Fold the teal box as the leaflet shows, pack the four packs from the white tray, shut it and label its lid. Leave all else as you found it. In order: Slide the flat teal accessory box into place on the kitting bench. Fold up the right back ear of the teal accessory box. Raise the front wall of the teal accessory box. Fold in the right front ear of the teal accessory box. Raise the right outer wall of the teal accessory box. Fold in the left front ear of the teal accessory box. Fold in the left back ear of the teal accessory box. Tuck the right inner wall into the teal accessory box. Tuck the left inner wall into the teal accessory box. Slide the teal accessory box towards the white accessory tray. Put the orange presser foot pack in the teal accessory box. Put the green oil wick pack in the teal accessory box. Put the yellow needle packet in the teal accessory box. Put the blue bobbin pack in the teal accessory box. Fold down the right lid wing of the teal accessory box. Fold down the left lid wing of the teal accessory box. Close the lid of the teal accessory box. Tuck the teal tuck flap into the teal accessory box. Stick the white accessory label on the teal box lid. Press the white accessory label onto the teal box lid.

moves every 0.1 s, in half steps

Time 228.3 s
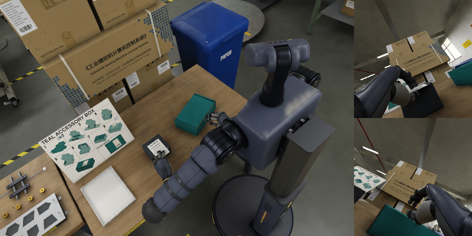C552 R506786459416531545474405518012t515533625i524560626m506561625r490540566l479539559e627768444 L441791413478544587528588462012t515466624i523440625m506439625r490460566l479461559e447727320

Lt500499501i500503501m500503501
Lt500496500m500505500
Lt500495500i500505500m500505500
Lt500495500i500507500m500506500
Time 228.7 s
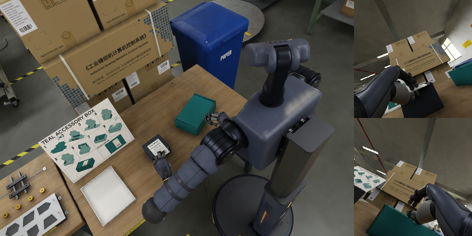C552 R505786459416531545474405518012t515533625i524560626m506561625r490540566l479539559e627768444 L441791413478544587528588462004t515463624i524444626m506444626r490460567l478461560e447727320

Lt500496500i500506500m500505500
Lt500495500i500505499m500501499
Lt500498499m500503498
Lt501492497i499506498m499506497r500500498l501500499
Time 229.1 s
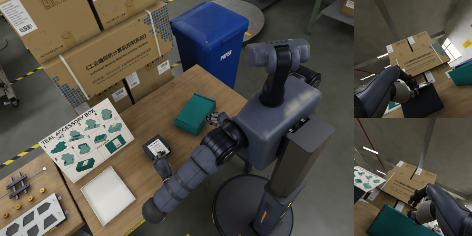C552 R506786459416531545474405518012t515533625i524560626m506561625r490540566l479539559e627768444 L441791413478544587528588462001t515462625i524448626m507445626r490460567l478461560e447727320

Lt502486494i498509496m499509496r500500497l501500497
Lt502482493i497510496m499510495r500500497
Lr500500497l501500497
Lt502484494r500500497l501500497
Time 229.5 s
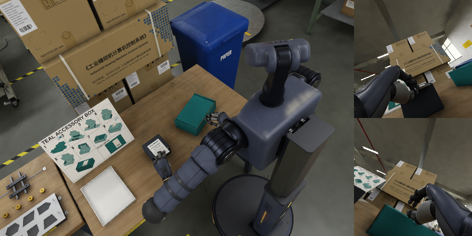C552 R506786459416531545474405518012t515533625i524560626m506561625r490540566l479539559e627768444 L441791413478544587528589463000t515459624i524448626m507446625r490460563l479461556e447727320

Li497510496r500500497
Lr500500497l500500498
Lr500500497l500500498
Ll500500498
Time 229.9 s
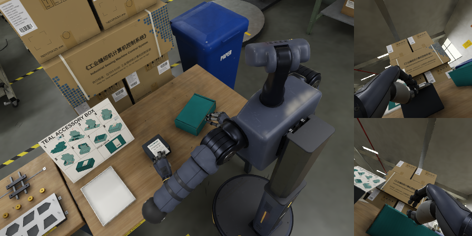C552 R506786459416531545474405518012t515533625i524560626m506561625r490540566l479539559e627768444 L441791413478544587528589463000t515459624i524449626m507446625r490460559l479461553e447727320

L501502497
L507500489r500499498l500499499
L517496477
L524488466
